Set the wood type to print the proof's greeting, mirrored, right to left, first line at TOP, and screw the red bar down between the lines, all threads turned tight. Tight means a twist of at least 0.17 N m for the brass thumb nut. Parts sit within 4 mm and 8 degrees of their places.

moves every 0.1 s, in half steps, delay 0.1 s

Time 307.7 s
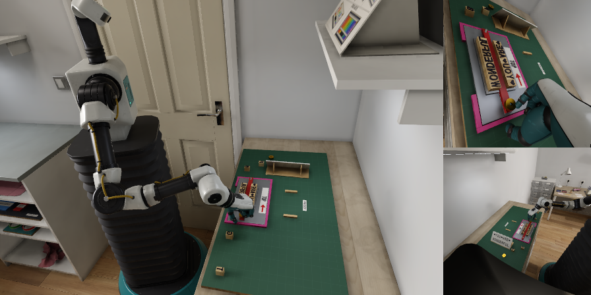C532 R498685427500600500585500552018t515524624i514571626m506544575r490540566l479539559e398637412

R486498497
R486496501i500499500
R486498505i500502501
R488498507i499505501
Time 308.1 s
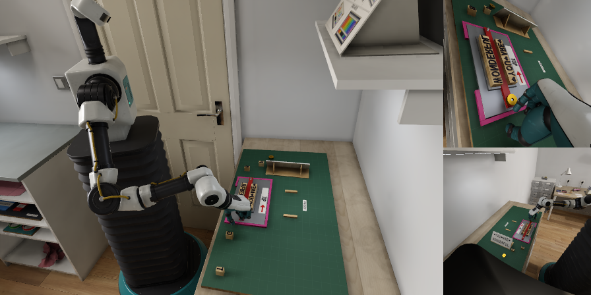C532 R495685426500600500585500552013t515524624i516562624m506544575r490540566l479539559e396636410

R488498507i499506501
R489498509i499506501
R489498511i500506501
R491498515i500506501m500500499
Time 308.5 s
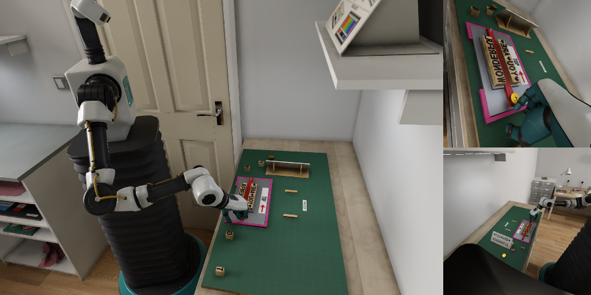C532 R493685426500600499586500552015t515524624i515566625m506544575r490540566l479539559e393635408

R493498518i500506501
R495498522502498500500i500506501
R497498522i500508501
R499500518
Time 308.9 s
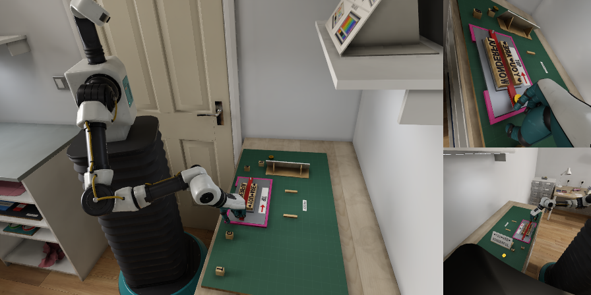C532 R491685428500600500586500552015t515524624i515566625m506544574r490540566l479539559e392635408

R499500516i500509501
R503500516
R509498515i499510501
R513496513i499508501
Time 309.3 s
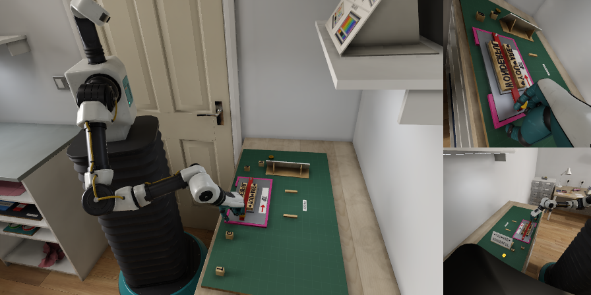C532 R490685431500600500585500552017t515524624i516568625m506544574r490540566l479539559e391637410

R513496513i498508501
R515496513
R514498507
R514498501
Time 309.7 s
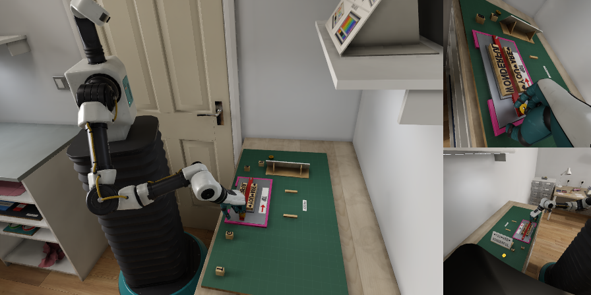C532 R492685433500600500585500552020t515524624i515574626m506544574r490540566l479539559e393639413

R512498497i499499500
R514496497i499498500
R512498497i499496500
R510498495i500494500
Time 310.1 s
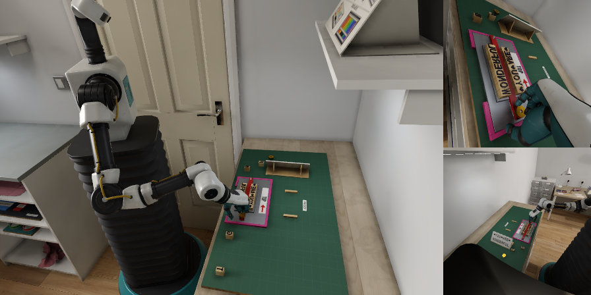C532 R495685433500600500585500553021t515524624i514576626m506544574r490540566l479539559e395640415

R508498494i500494499
R507496490i500494499
R507496486i500493499
R505498484i500493499
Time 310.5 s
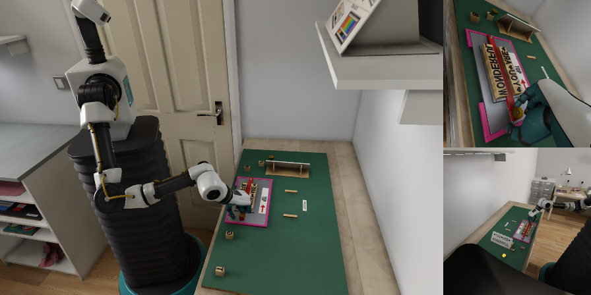C532 R496685432500600501585500553019t515524624i515573626m506544574r490540566l479539559e397640415

R505498484i500491499
R501498488
R497496488i501490498
R491498489i501490498
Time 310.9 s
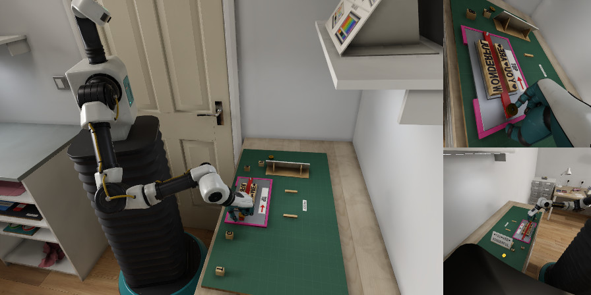C532 R498685429500600500585500553019t515524624i514573626m506544574r490540566l479539559e399639414

R489498489
R489498491
R488496493i501491498
R484498497
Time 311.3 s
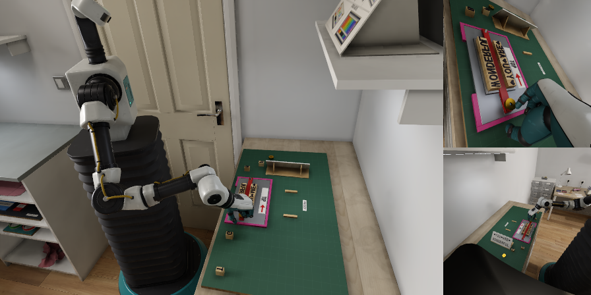C532 R497685427500600500585500552018t515524624i514570626m506544574r490540566l479539559e398637412

R482498503
R484498505i500500501
R484498505i500502501
R488498505i500505501
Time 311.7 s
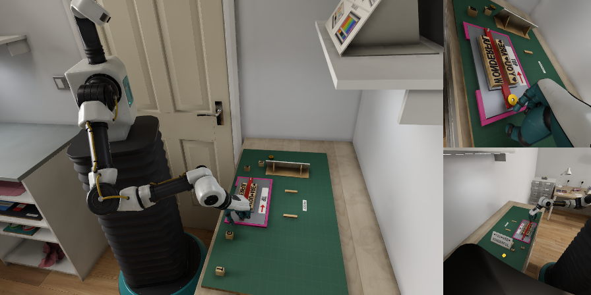C532 R495685426500600500585500552014t515524624i516562624m506544574r490540566l479539559e395636409

R490498507i500505500
R491498511i500505500
R491498515i500505501
R491498517i500506501
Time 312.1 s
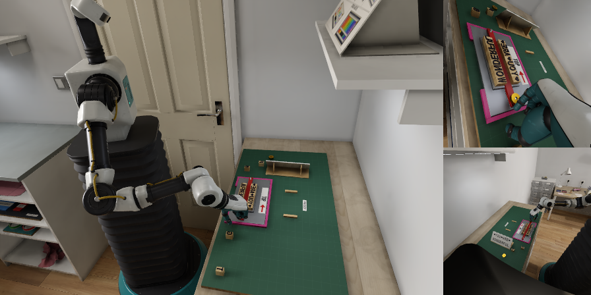C532 R493685426500600500585500552015t515524624i515565624m506544574r490540566l479539559e393635408

R491498519i500506502
R493498520i500508502
R499498518
R503498516i500507501
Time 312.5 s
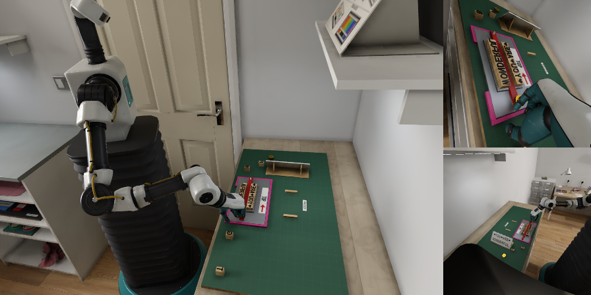C532 R491685428500600500585500552016t515524624i516566625m506544574r490540566l479539559e392635408

R507498516i499508501
R507498518
R507498520i499510501
R509496517
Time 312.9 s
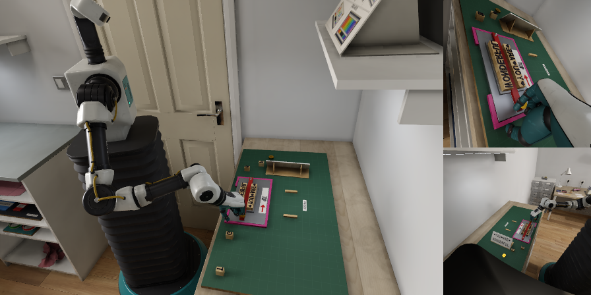C532 R491685430500600500585500552015t515524624i516565625m506544574r490540566l479539559e392637410

R515496509i499509501
R516496505
R516498503i499502500
R514498503i499500500
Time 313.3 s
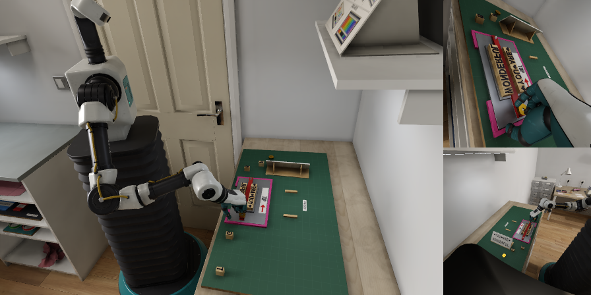C532 R493685433500600500585500552020t515524624i515575626m506544574r490540566l479539559e394639413

R512498499i499499499
R510498495i499497499
R510498493i500495499
R509496491i500495500
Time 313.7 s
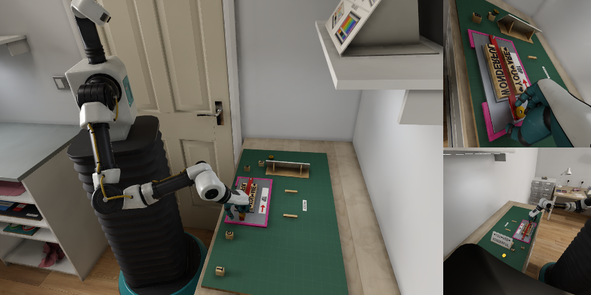C532 R495685433500600500585500552020t515524624i515575626m506544574r490540566l479539559e396640415

R509496491i500494500
R507496490i499494499
R505498486i499493499
R501498484i500492499
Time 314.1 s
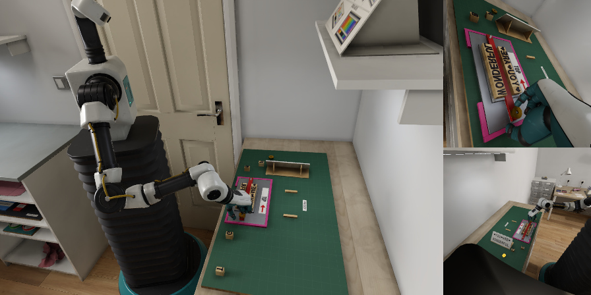C532 R497685431500600500585500553020t515524624i515574626m506544574r490540566l479539559e398640415

R499498486i501491499
R497498488i501490499
R497498486i501489498
R495498486i501489498
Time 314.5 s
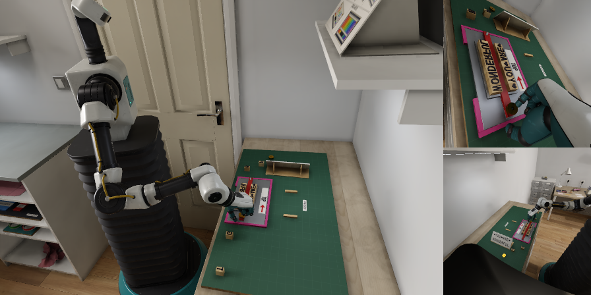C532 R498685429500600500585500552019t515524624i514573626m506544574r490540566l479539559e398638413

R489498491i501491498
R486498497
R484496499i501494499
R484496499
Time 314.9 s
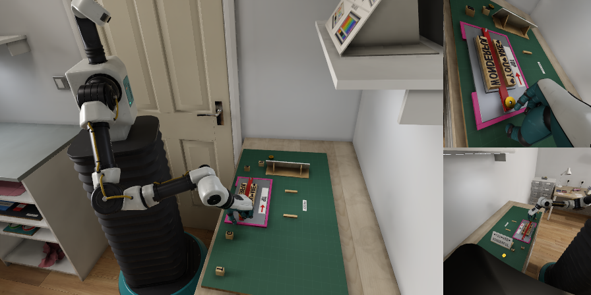C532 R497685426500600500585500552015t515524624i515564624m506544574r490540566l479539559e397637411

R486498501i500499500
R486498505i500501500
R488498507i500504501
R489496509i500505501
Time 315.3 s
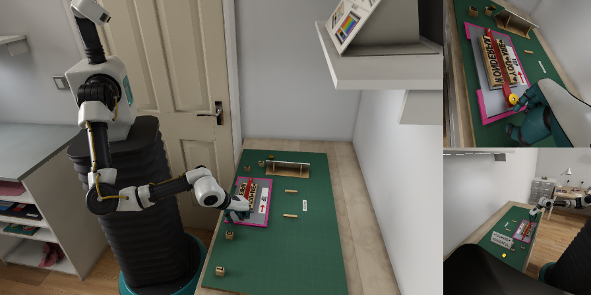C532 R494685426500600500585500552014t515524624i515563624m506544574r490540566l479539559e395635409

R489498511i500506501
R489498513i500506501
R491498515i500506501
R493498518i500507501
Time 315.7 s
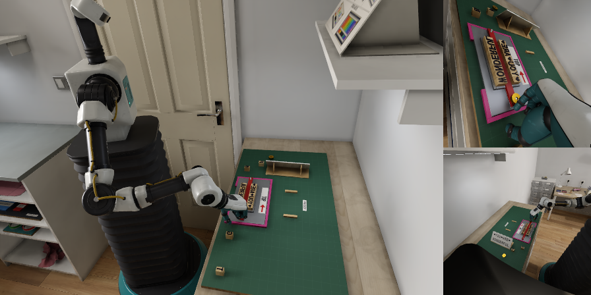C532 R492685426500600500585500552015t515524624i515565625m506544574r490540566l479539559e393634408

R495498520
R499498518i499508501
R501500516
R503500516i499508501
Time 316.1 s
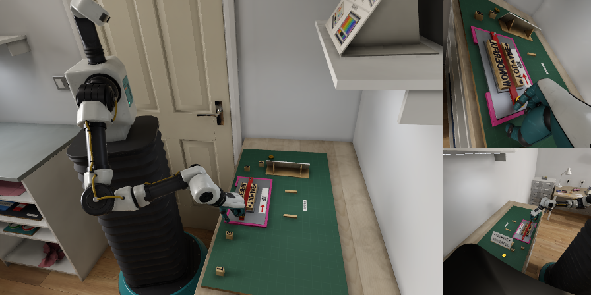C532 R491685429500600500585500552016t515524624i515566625m506544574r490540566l479539559e392635409

R503500518i499509501
R507498516i499510501
R511496515i499511502
R515496511
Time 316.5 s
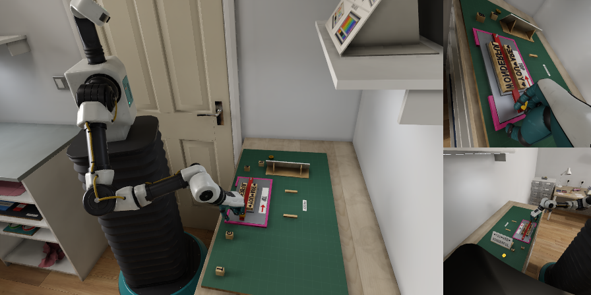C532 R491685431500600500585500552017t515524624i515568625m506544574r490540566l479539559e392637411

R517496511
R517496509
R516498503
R514498499i499501500
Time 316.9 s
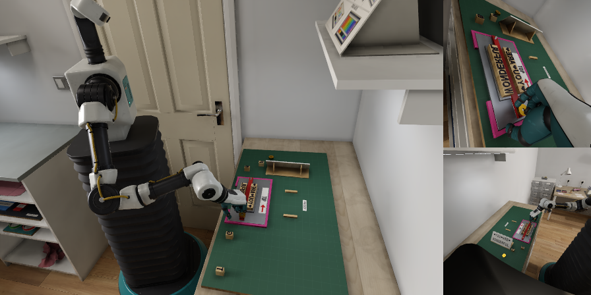C532 R493685433500600500585500553020t515524624i515575627m506544574r490540566l479539559e394639414

R512498495i499499499
R510498495i500497499
R510496495i500496499
R508496498i500495499
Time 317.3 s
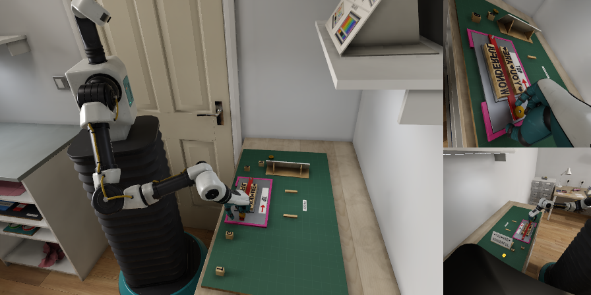C532 R495685432500600500585500552021t515524624i515576626m506544574r490540566l479539559e396640415

Ri500494499
Ri500494499
Ri500493500
Ri500493500
R500496500t500498500i500495499
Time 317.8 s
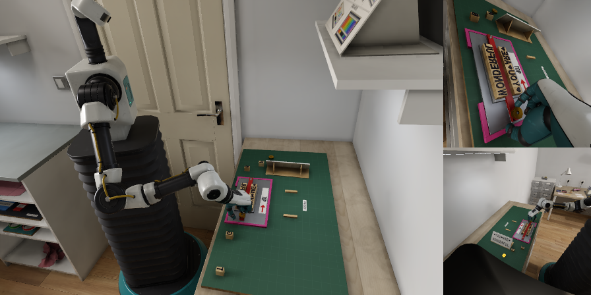C532 R497685432500600500585500553019t515524624i515573626m506544574r490540566l479539559e397640415

R500488502
R502482504498502502500
R504478504498504502500
R506480504500506500500
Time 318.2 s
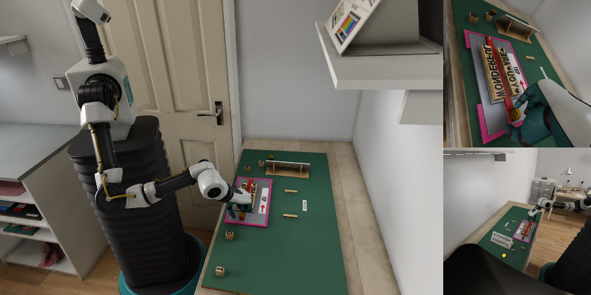C532 R497683432499600500585501552019t515522624i515569625m506544574r490540566l479539559e398640415

R508488502500506500500i500501500
R510496501500506500500i500502501
R510502501500506500500i500502501
R506506504500506500500
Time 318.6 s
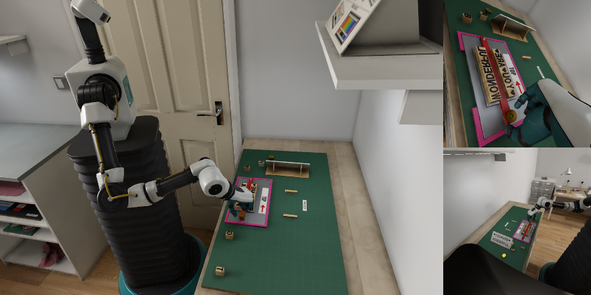C532 R499682432499600500587501549020t515522624i515571625m506544574r490540566l479539559e399640416

R502510502
R500514502500504500500
R500514502
R500510502
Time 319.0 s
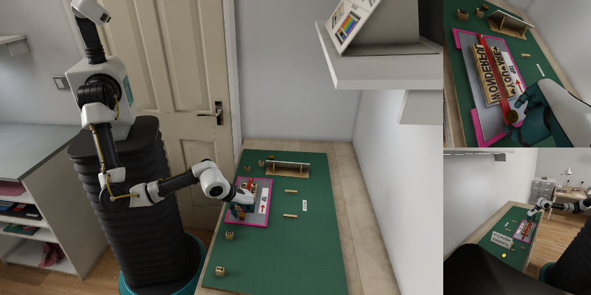C532 R499684432499600500589501546020t515522624i515571626m506544574r490540566l479539559e400642418

R500504502
hold
R498498502
hold
Rt500502500i500496500
Rt500512500i500487500
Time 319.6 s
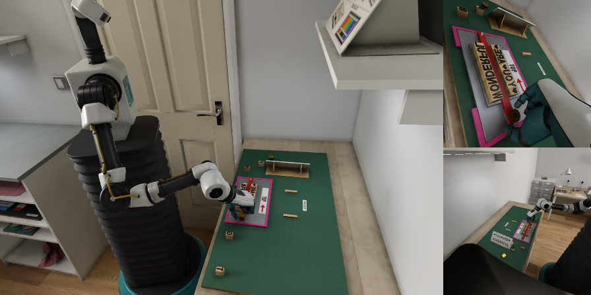C532 R499686432499600500589501546020t515522624i515571626m506544574r490540566l479539559e399643419

hold
Rt500510500i500493499
Rt501506498i502489496
Rt502519493i504477491m500500497r500500497l500500498
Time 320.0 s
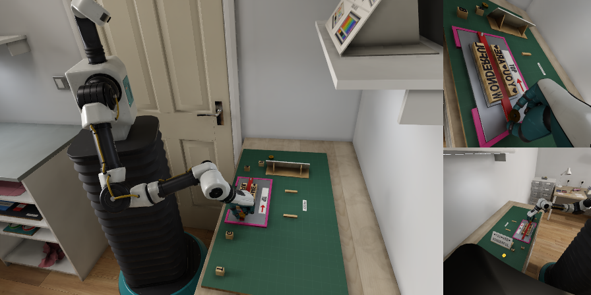C532 R499685432499600500589501546009t515530625i515564626m506544574r490540566l479539559e399642419

Rt503525489i506471487
Rt503526489i506470487m500500497r500500497l500500497
Rt503529488i506469485m500500497r500500497
Rt503530487i507467484m500500497l501501498
Rm500500497r500500497l501501498
Rt503529488i506468485m500500497r500500497l500501498
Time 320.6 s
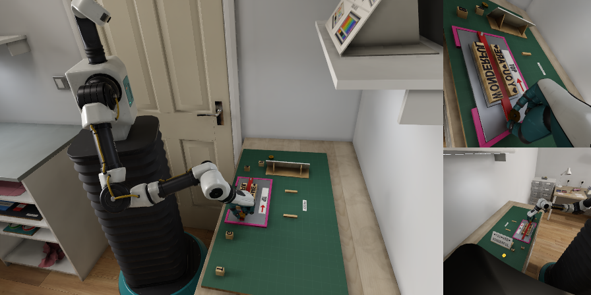C532 R499686432499600500589501546008t516531624i515562625m506544569r490540561l479540556e399643419

Rt503528488i506469485m500500497l500500498
R498496502500512500500t503527489i506470486m500500497r500501497l500500498
R498496502500530500500
R498496502498542500500t502526490i505471487m500500497l500501498
